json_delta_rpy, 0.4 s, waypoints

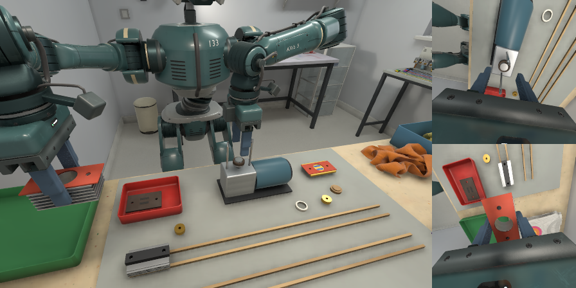R 586 -279 1042, 0 2 -100, 100 0 0, 49. L 452 57 978, 0 1 -100, 100 1 0, 54. Base. Camera 869 -106 1279, -81 19 -56, 23 97 0

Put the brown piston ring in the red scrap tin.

{"right": {"position": {"x": -0.3, "y": 0.2, "z": 1.4}, "grip": 0.31}, "left": {"position": {"x": 0.4, "y": 0.1, "z": -46.0}, "rotation": {"roll": 0.1, "pitch": -0.3, "yaw": 0.0}}, "base": {"forward": -0.1, "left": 0.0, "turn_left": 0.0}}
